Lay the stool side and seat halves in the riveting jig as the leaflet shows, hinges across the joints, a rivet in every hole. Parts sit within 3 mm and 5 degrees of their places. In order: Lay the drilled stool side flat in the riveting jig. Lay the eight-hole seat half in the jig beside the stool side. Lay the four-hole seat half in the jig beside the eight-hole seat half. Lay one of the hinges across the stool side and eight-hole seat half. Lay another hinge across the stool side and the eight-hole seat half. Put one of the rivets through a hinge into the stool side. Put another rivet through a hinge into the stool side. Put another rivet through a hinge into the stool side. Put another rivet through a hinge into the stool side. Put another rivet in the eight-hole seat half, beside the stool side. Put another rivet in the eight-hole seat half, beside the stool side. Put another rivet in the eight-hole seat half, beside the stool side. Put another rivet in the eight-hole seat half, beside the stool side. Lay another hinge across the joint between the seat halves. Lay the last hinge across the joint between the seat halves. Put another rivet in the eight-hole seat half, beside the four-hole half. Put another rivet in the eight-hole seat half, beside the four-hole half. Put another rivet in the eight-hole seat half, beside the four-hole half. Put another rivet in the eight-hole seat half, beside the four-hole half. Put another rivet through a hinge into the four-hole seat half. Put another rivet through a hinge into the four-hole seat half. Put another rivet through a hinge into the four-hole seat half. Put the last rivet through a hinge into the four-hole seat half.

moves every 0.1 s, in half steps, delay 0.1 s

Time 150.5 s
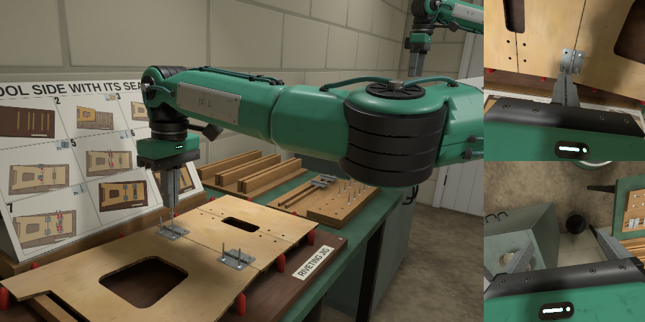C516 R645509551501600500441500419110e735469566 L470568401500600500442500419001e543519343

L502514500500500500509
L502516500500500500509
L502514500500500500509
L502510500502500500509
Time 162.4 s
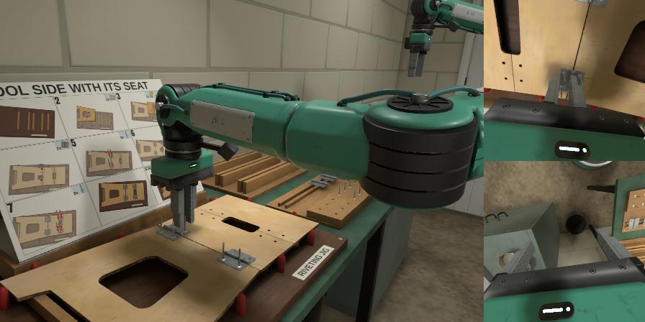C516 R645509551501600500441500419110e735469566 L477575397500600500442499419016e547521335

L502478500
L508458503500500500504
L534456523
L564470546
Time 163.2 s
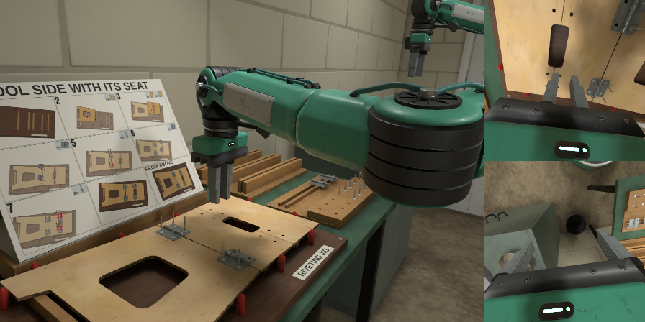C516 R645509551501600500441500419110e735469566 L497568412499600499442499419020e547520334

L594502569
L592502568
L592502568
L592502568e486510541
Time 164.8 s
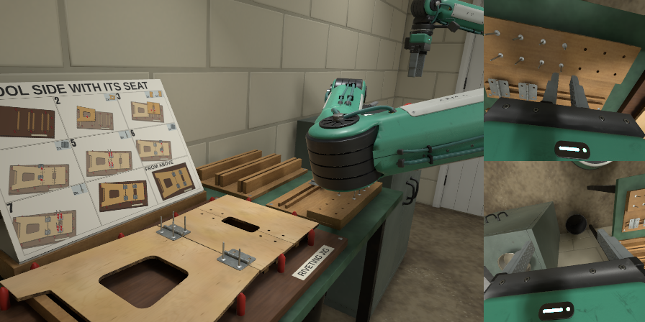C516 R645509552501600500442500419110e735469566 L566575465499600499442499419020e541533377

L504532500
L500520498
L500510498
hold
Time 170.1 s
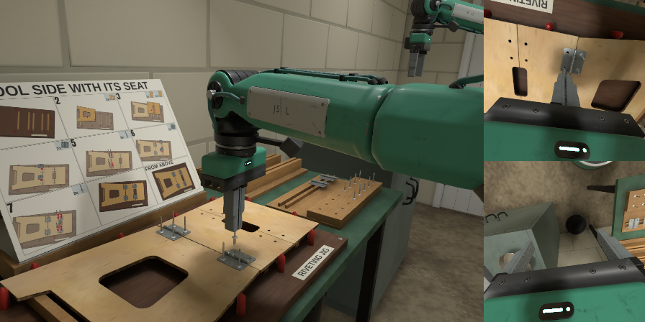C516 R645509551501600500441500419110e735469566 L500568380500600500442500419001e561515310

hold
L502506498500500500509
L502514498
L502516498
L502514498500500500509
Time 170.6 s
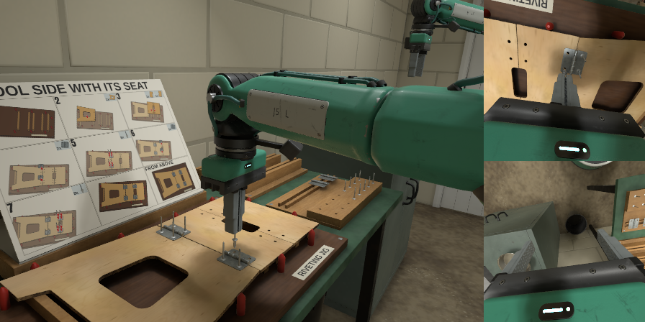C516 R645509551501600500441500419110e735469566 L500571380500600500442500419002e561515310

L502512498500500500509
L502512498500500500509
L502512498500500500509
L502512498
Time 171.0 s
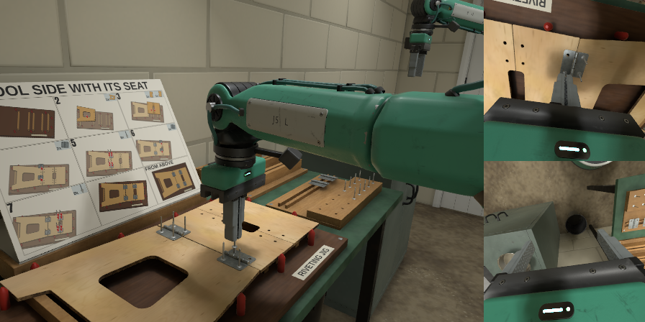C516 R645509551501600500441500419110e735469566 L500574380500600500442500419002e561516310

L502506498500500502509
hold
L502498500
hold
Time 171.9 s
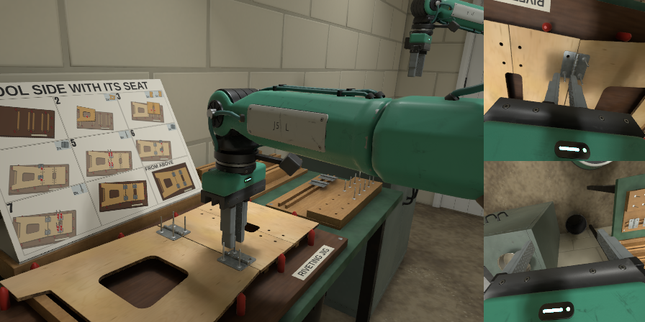C516 R645509551501600500441500419110e735469566 L500575380500600500442500419016e561516310

L506460505500500500504e496490504
L528458527e493488505
L553470555
L570484572
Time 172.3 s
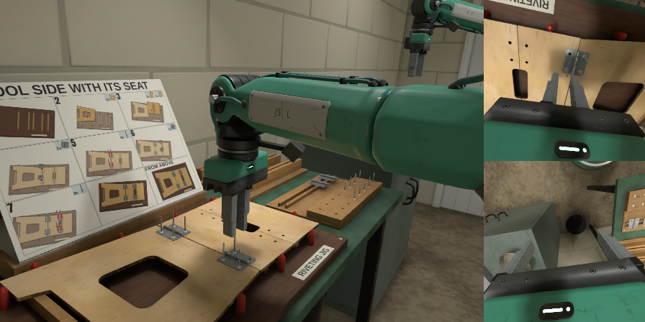C516 R645509551501600500441500419110e735469566 L504569383500600500442500419020e561514310

L575496579
L577502579
L577502579
L577502579
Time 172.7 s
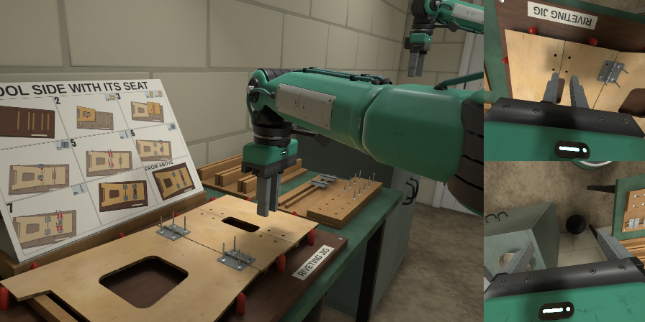C516 R645509551501600500441500419110e735469566 L519568400499600499442499419020e556517316

L577502579
L577502579e469518553
L577502579e469520559
L575502579e468522567
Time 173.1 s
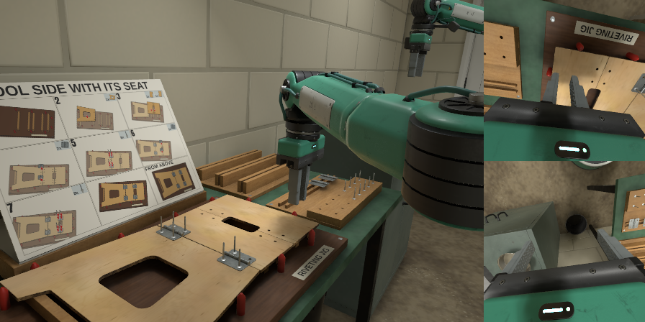C516 R645509552501600500441500419110e735469566 L535569417499600499442499419020e550521327

L575504579e469526576
L577502579e470526584
L577502579e472524588
L575502579
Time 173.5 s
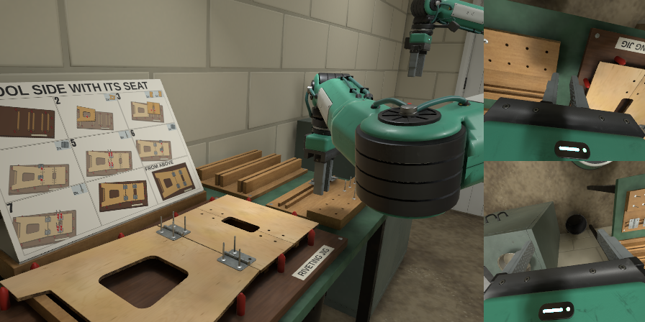C516 R645509552501600500441500419110e735469566 L551570434500600499442499419020e544527344

L575502577
L575502577
L572504575
L561514564
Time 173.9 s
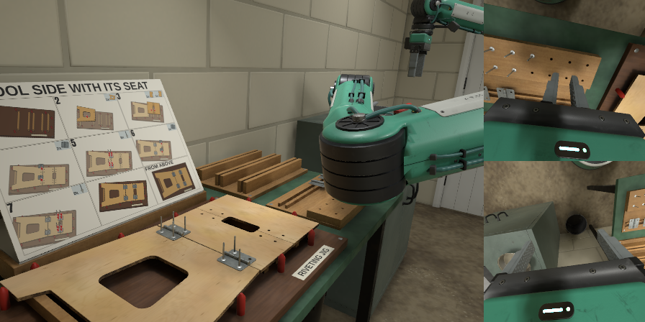C516 R645509552501600500441500419110e735469566 L566570450500600499442499419020e541532365

L546524546
L528534525
L513536509
L504532500
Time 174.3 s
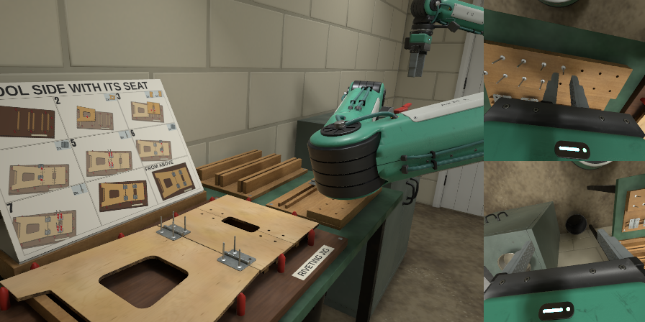C516 R645509552501600500441500419110e735469566 L575576459500600499442499419020e542536374

L500522498
L500510498
hold
hold
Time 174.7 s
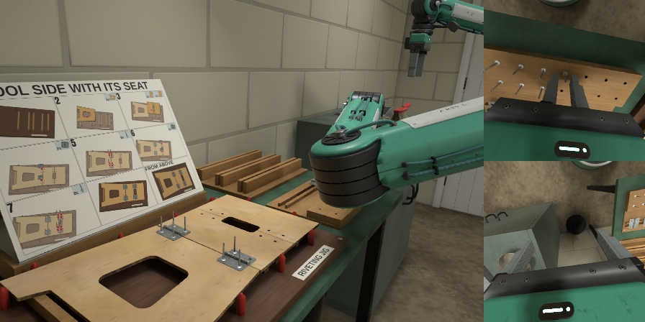C516 R645509552501600500441500419110e735469566 L575580459500600500442500419020e543538373

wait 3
L498498496
hold
L500500496
hold
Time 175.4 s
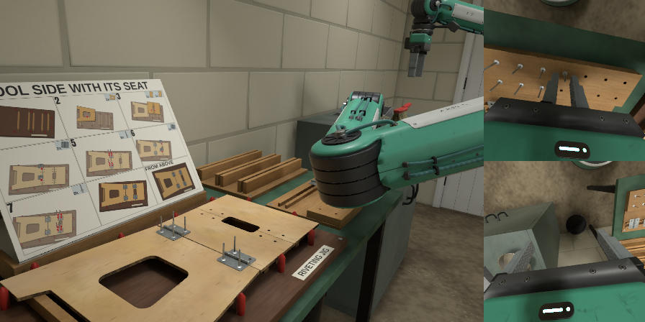C516 R645509552501600500441500419110e735469566 L574580459500600500442500419020e543538373

hold
L500498498500500500480
hold
hold
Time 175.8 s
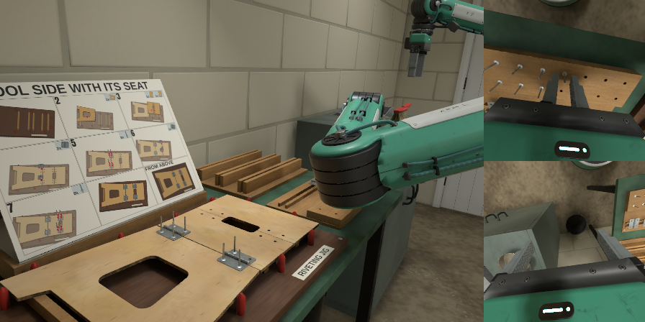C516 R645509552501600500441500419110e735469566 L575580459500600500442500419007e543538373

hold
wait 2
L502490498e496490500
L502482498
L500470498
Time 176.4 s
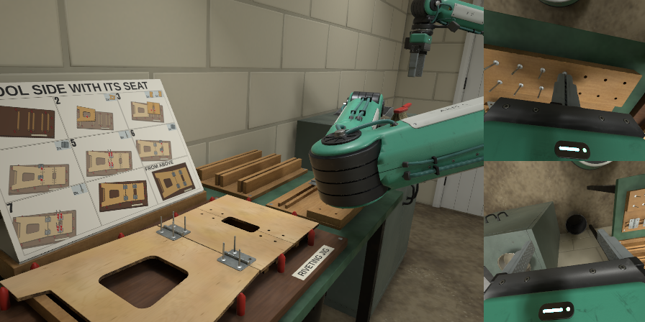C516 R645509552501600500441500419110e735469566 L575579459500600500442500419001e542536373

L497462492
L479452470
L459452444
L441466422
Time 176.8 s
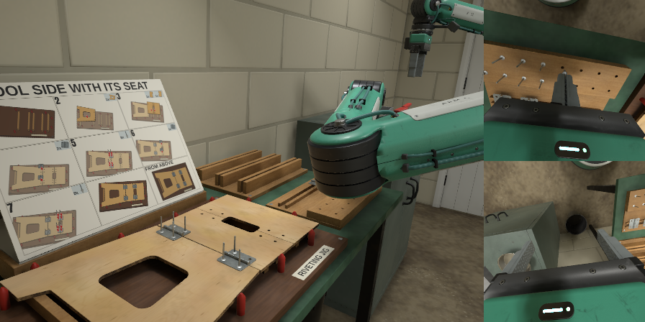C516 R645510552501600499441500419110e735469566 L572571455500600500442500419001e541531367

L433482414
L430494411
L430500411
L430500411
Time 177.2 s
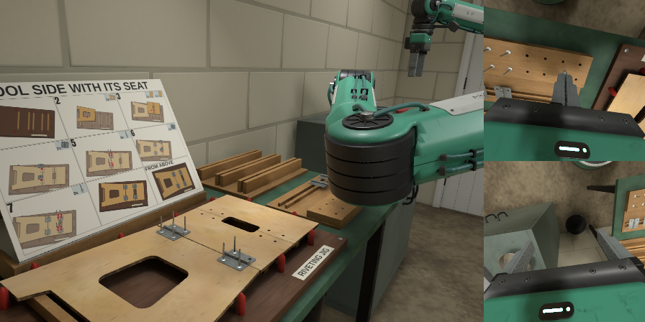C516 R645509552501600500441500419110e735469566 L557568438500600500442500419001e544527345

L432500412500500500500e531470404
L432498412
L430498411
L430500411
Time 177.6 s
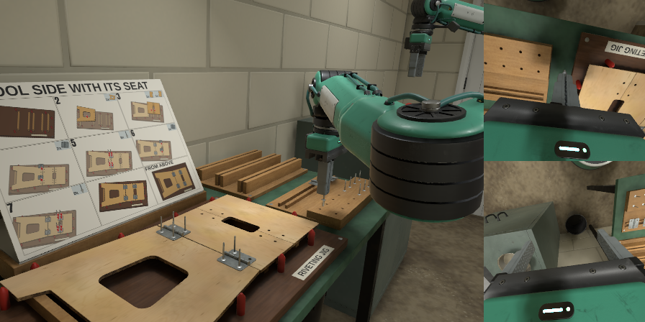C516 R645509552501600500441500419110e735469566 L543568420500600500442500419001e551521325

L431500414
L432500412
L432500412
L430500411
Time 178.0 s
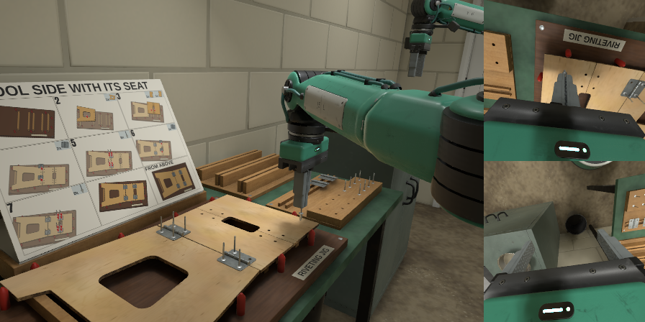C516 R645509551501600500441500419110e735469566 L528568401500600500442500419001e559516312

L431498414
L435498416
L439498422
L450500435
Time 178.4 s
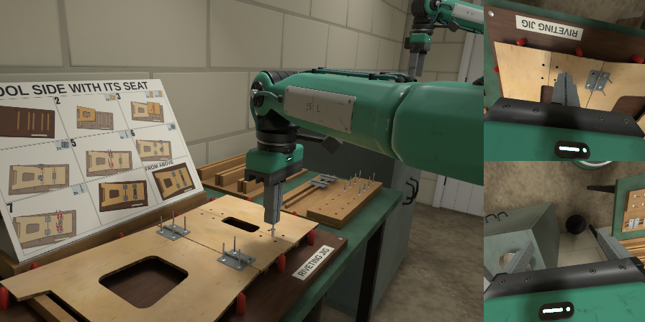C516 R645509551501600500441500419110e735469566 L513568383501600500442500419001e565513305

L464498453
L482498474
hold
hold
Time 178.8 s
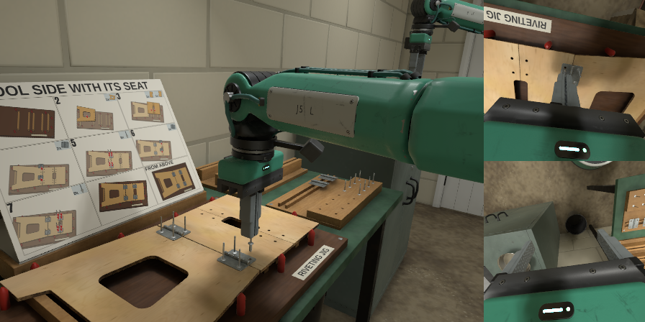C516 R645509551501600500441500419110e735469566 L506569375500600500442500419001e566512304

hold
hold
hold
L504498502
hold
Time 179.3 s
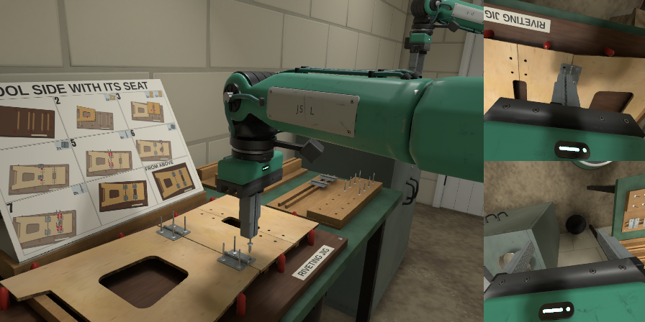C516 R645509551501600500441500419110e735469566 L506569375500600500442500419001e566512304

hold
hold
L502506500500500500509
L502514498
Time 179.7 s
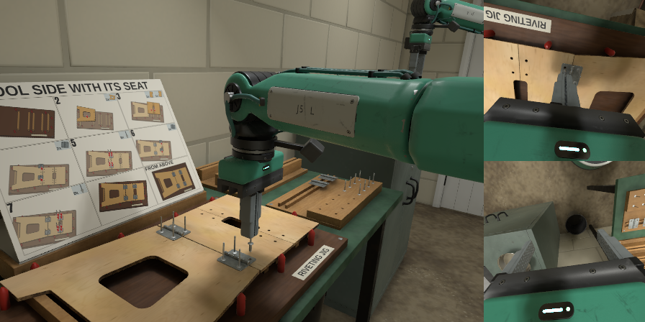C516 R645509551501600500441500419110e735469566 L507569375500600500442500419001e566512304

L502516498500500500509
L502514498500500500509
L502512500500500500509
L502512500500500500509
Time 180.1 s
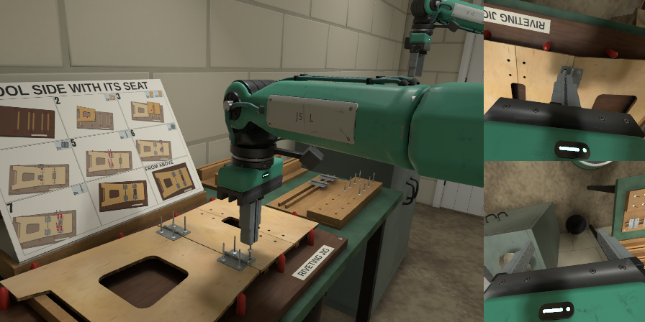C516 R645509551501600500441500419110e735469566 L507572375500600500442500419002e566513304

L502512500500500500509
L502512498
L502506498500500502509
hold
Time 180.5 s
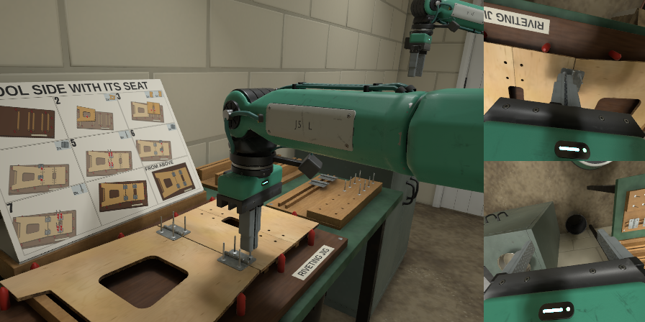C516 R645509551501600500441500419110e735469566 L507575375501600500442500419002e566513304

L502498500
hold
L502498500500500500514
hold
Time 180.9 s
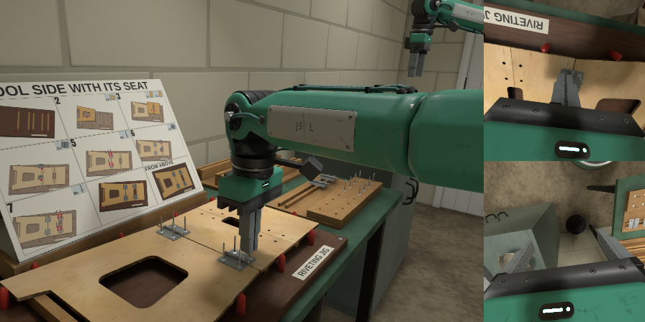C516 R645509551501600500441500419110e735469566 L507575375500600500442500419012e566513304

L502498500
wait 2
L502478500
L506458505
L519456534e487496513
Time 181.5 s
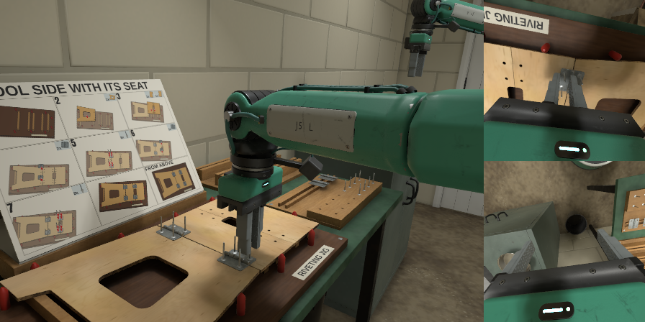C516 R645509551501600500441500419110e735469566 L507573375500600500442500419016e566513304

L534468569e473502528
L542482594e462514543
L545494600e457526554
L549498603e457528558
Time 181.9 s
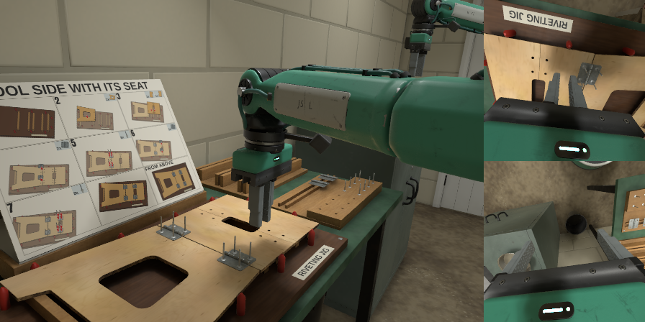C516 R645509552501600500441500419110e735469566 L513567390500600500442499419016e560515312

L549498603
L549498601
L549498603
L547500601
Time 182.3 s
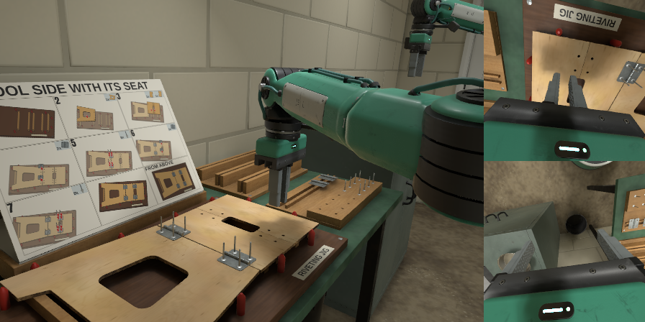C516 R645509551501600500441500419110e735469566 L523567412500600499442499419016e551520326

L547500603500500502500
L547500601
L549498601e470518594
L547498601e473512596
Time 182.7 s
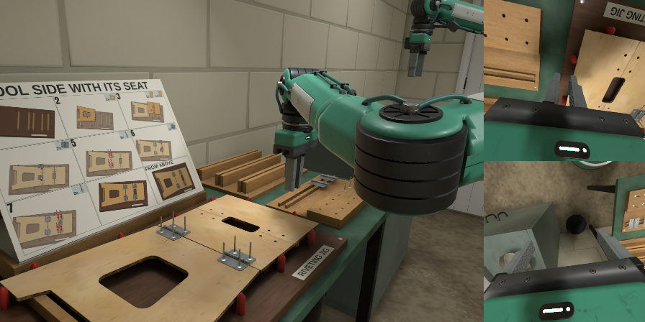C516 R645509552501600500441500419110e735469566 L533568433499600499442498419016e544525345

L547498601
L549500601
L549498601
L547498601
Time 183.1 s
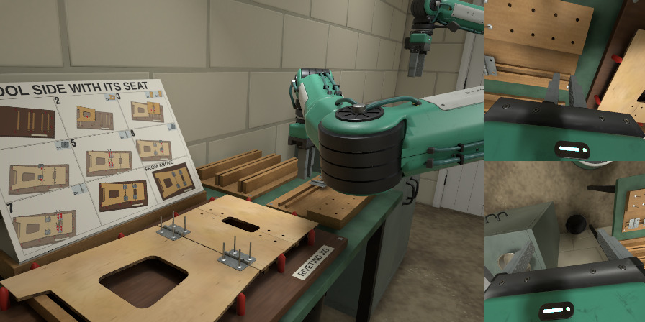C516 R645509552501600500441500419110e735469566 L543568455499600499442498419016e540528366

L545500598502500502500
L547500601e505502607
L547500599
L544506594
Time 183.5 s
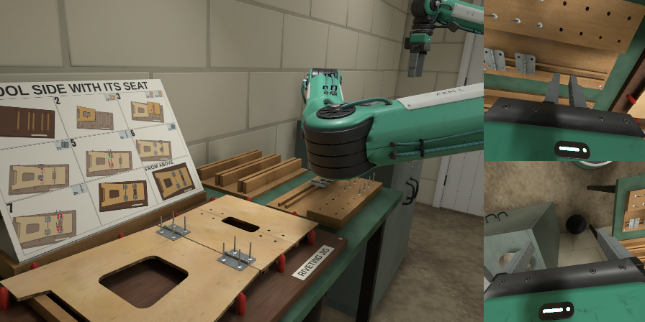C516 R645509552501600500441500419110e735469566 L553568476498600499442498419016e541529389

L541518582
L527532553
L512540525
L503528506
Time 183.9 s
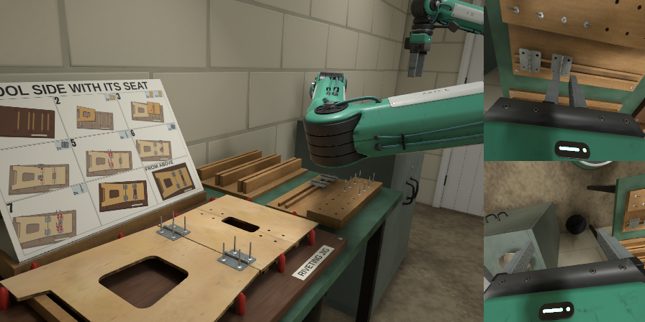C516 R645510552501600499441500419110e735469566 L560573491498600499442498419016e545532401

hold
hold
hold
hold
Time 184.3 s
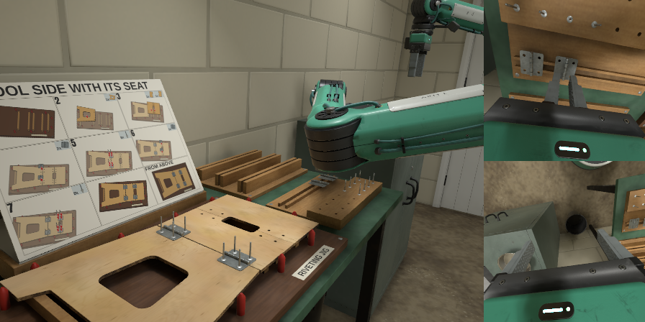C516 R645509552501600500442500419110e735469566 L560575492498600499442498419016e545533401

hold
L499498494
L499498494
hold
